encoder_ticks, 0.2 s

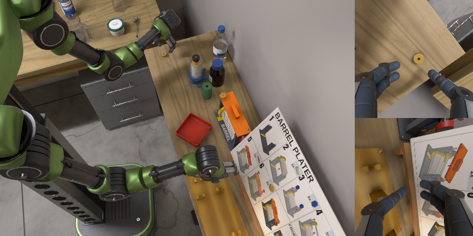R joints -3 16 94 0 -110 -7, 647 -174 122, 63 12 -77, 75 14 64, 23, tips 0 -21 145, 12 20 146, -12 19 147. L joints 35 18 83 -39 -105 -82, 446 556 60, 6 2 -100, -78 63 -4, 53, tips 0 36 145, 12 -34 147, -12 -34 147. Torso joints 787. Base. Camera 492 -590 1356, -2 49 -87, 99 -9 -7
2009,2234,3114,2052,798,1967,23,0,-21,145,12,20,146,-12,19,147,2449,2251,2987,1609,848,1118,53,0,36,145,12,-34,147,-12,-34,147,787,0,0,2048

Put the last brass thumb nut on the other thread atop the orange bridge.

2009,2234,3114,2052,798,1967,23,0,-21,146,12,20,147,-12,19,147,2454,2250,2970,1591,853,1075,53,0,36,146,12,-34,147,-12,-35,146,787,0,0,2048
